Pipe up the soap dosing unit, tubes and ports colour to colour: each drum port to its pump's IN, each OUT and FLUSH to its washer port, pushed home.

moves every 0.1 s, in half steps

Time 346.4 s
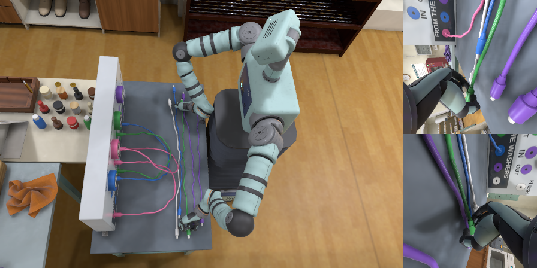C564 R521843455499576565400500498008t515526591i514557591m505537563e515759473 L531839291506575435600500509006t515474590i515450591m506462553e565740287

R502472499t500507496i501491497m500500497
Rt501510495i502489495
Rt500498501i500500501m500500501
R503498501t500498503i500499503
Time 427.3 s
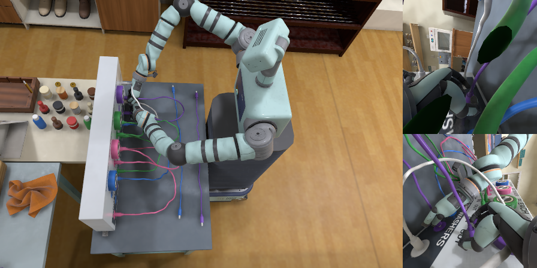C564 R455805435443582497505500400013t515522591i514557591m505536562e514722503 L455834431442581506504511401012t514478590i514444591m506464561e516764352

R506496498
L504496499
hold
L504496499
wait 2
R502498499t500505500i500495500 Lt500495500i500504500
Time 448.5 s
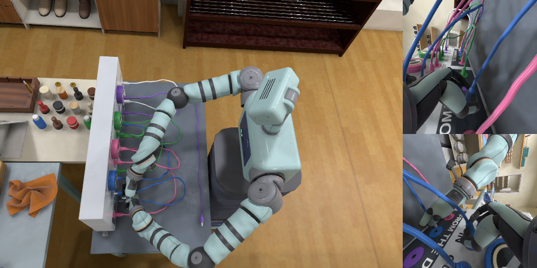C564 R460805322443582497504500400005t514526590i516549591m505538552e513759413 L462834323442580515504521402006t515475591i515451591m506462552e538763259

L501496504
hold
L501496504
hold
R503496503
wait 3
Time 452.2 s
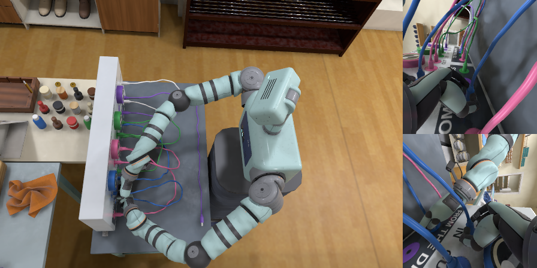C564 R456805322443582497505500400004t516527589i515550591m505538553e513759409 L456834324442580515504521402005t516473590i515450591m506462552e534764263

R504496505t500501500i500499500 L503496501t499500500i500501500
R506498504t500499500i500501500 L505496502t500501500i500499500
R508496504t500499500i500502500 L507496502t500502500i500498500
R514496503t500498500i500502500 L513498500t500502500i500498500
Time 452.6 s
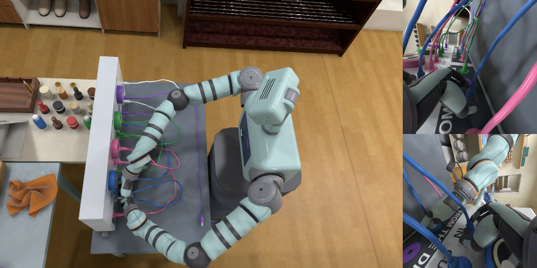C564 R456805322443582497504500400007t516526590i515552592m505538553e513759411 L456834324442580514504521402008t516476590i515448592m506462552e535764263

R520494503t500497500i500502499 L516496498t500503500i500497500
R520494503t500496500i499503499 L518494498t500504500i500497500
R517496505i499504500m500500501 L517496500t499502500i499496500m500501501
R510496503t499499500m500499505 Lt499500500m500501505
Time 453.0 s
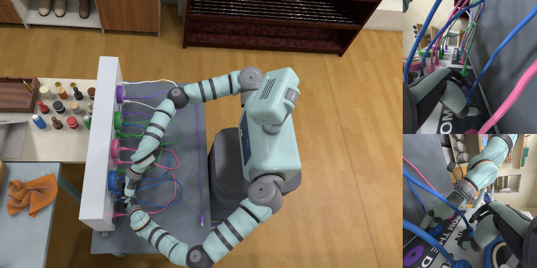C564 R460805323443582497504500400013t516522590i515555591m505538554e513760413 L460833323442580514504521402013t515479590i515445592m506462553e536764260

Rm500500505 L503496501
Rt499501501m500500505 Lm500500505
Rm500500505 Lm499500505
Rm500499504 Lm499500504
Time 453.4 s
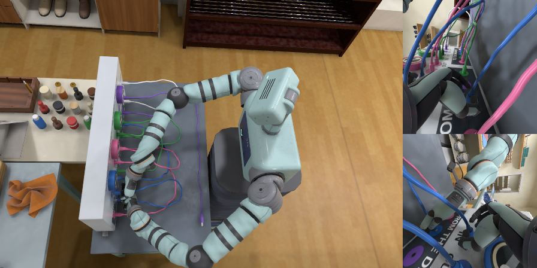C564 R460805322443582497504500400012t515522590i514556591m505537560e513760413 L460833323442580514504521402012t515478590i514444592m506463559e537763260

Lm500500503
R504496505
R505496507
hold
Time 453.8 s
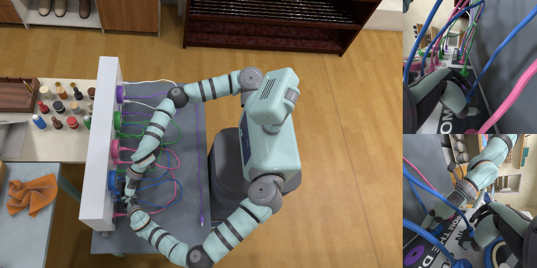C564 R460804323443582497504500400012t515522591i514556591m505536562e512760414 L460833323442580514504521402012t515478590i514443592m506463562e537763260

hold
hold
R502498499t500505500i501495501 L503498501t500495501i501505500
R499498498 L501500502
Ri501495500 Lt500496500i501505500
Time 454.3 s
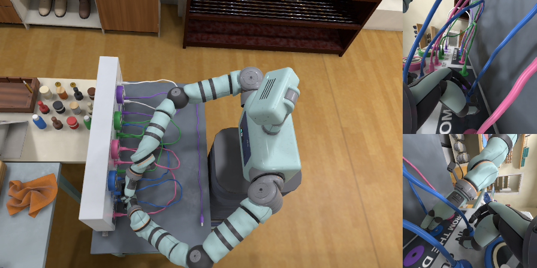C564 R460805322443582497505500400007t515525591i515553592m505536562e513760413 L459834323442580514504521402007t515475591i515447592m506463562e537764260

Ri500494500 Li500505500
Rt500501500i500494500 Lt500499500i500505500
Rt500502500i501495500 Lt500498500i501505500
Ri501494499 Lt500498500i501505500
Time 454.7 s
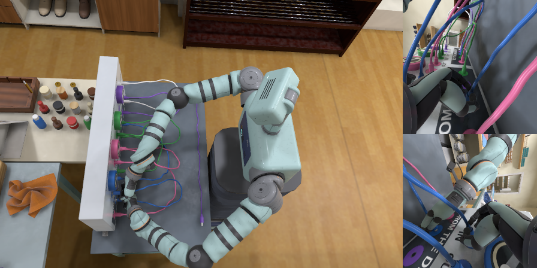C564 R459805322443582497504500400002t515528591i515547592m505536562e513760413 L459834323442580514504521402002t515473591i515452592m506463562e536764260

Rt500499499i500499499 Lt500496500i500500499
Rt500504498i500495497m500500499 L503496501t500499499i500502498
Rt501508496i502492495m500500497 Lt500496497i501506496m500500499
Rt501510495i502490494 L501494502t501493496i502510495m500500497
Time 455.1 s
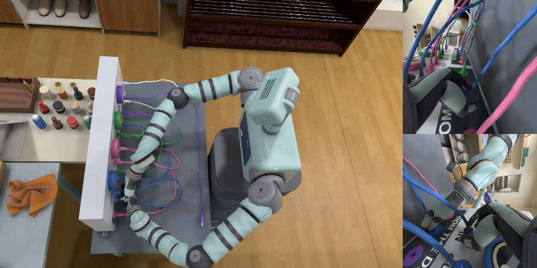C564 R459805322443582497504500400000t515528590i516545592m505536561e513760413 L459834323442580514504521402001t515472590i516453592m506463562e537764260

R503494501m500500497 L501492502t501491496i502510495
R499494503m500500497 L498494501m500500497
R494496502t500508497i500492496 L492498501i500509495m500500497
R486498503t501509496i501491495m500500497 L485498501t500491496i499509495
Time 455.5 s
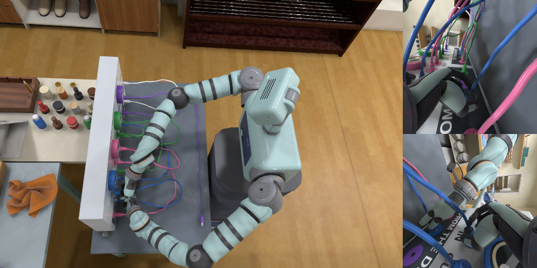C564 R459804322443582497504500400000t515528590i517545591m505536557e513760412 L459833323442580515504521402000t516471590i519455592m506463558e536764261

R480498503 L481498500m500500497
R477500502m500500498 L477498500
R475504502m500500498 L473500497
R472504506 L471502497m500500498
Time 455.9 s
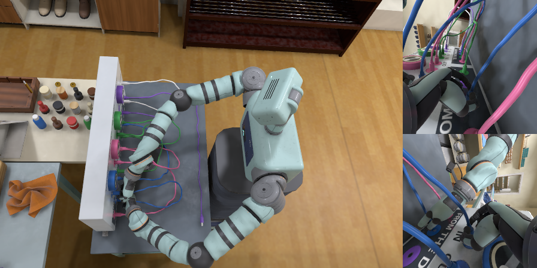C564 R458804322443582497505500400000t516529589i516545591m505536554e514760410 L458833323442580515504521402000t516471590i518454592m506463555e535765263

R471504508 L470502498
R471504508m500501499
R472502510 L472500499
R477500508
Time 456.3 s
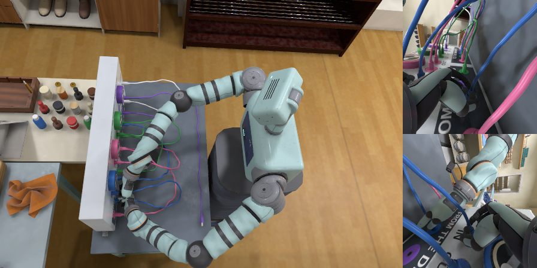C564 R457805322443582497505500400000t516528589i516544591m505537553e514760409 L457834323442580515504521402000t516471589i518454591m506463553e534765264

L477498495
R477498506
hold
hold
Re496478495
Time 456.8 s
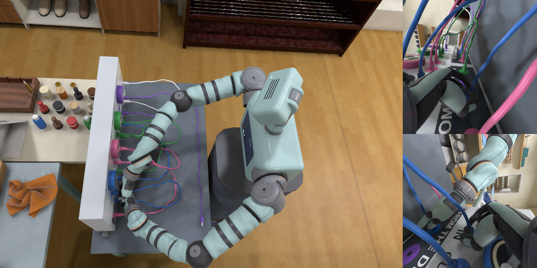C564 R457805322443582497505500400000t516528589i516544591m505537553e514760409 L457834323442580515504521402000t517471589i518454591m506463553e534765264

R479498506e492450494
Re492436488
Re496436482
Re501438478
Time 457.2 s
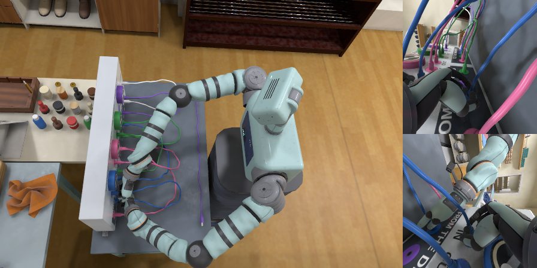C564 R457805322443582497505500400000t516528589i516544591m505537553e512748407 L457834323442580515504521402000t517471589i518454591m506463553e534765264

R479500507e505444473
Re509452471
Re511460471
R479498507e510470473
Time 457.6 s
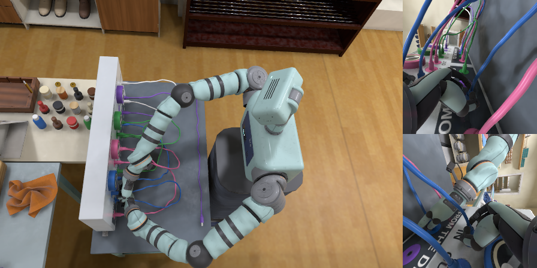C564 R457805322443582497505499400000t516528589i516544591m505537553e514737401 L457834323442580515504521402000t517470589i518454591m506463553e534765264

Re510478480
Re509484484
Re507490485
hold
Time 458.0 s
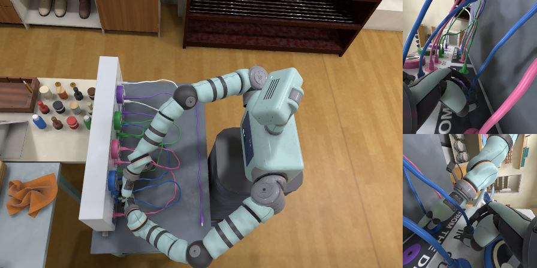C564 R457805322443582497505500400000t516528589i516544591m505537553e516732396 L457834323442580515504521402000t517470589i518454591m506463553e534765264

Re503498490
hold
Re504498488 L476498494
Lm500499499
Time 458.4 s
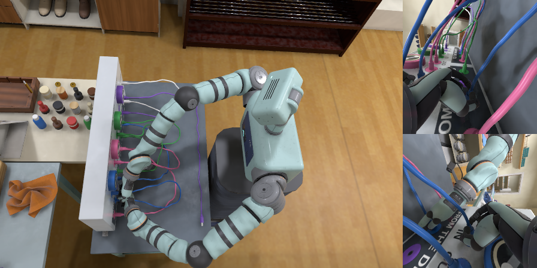C564 R457805322443582497505500400000t516529589i516545591m505537553e517730394 L457834323442580515504521402000t517470589i518454591m506463553e534765264

R488496507t499507498i501493497m500500501 L486498497t499494498i500508496m500499500
R502496506t498501500i499502499m500499504 L501496497t498500500i498501499m500501504
R508496506t498494502i499510500m500498507 L506496498t497507501i497492500m500501507
Rt498491502i498512500m500499505 L506496500t498509502i497489500m500499506
